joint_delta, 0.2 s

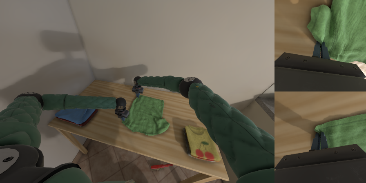R joints 81 -6 -115 51 -83 65 -120, 886 210 814, 1 0 -100, -5 -100 0, 5. L joints 56 58 -88 120 60 -76 56, 574 264 814, 0 0 -100, -15 -99 0, 4. Torso joints 788. Base. Camera 146 28 1555, 73 19 -66, 25 -97 0

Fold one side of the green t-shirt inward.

R500504502503502498498502 L502496499502497490508502 B500500500
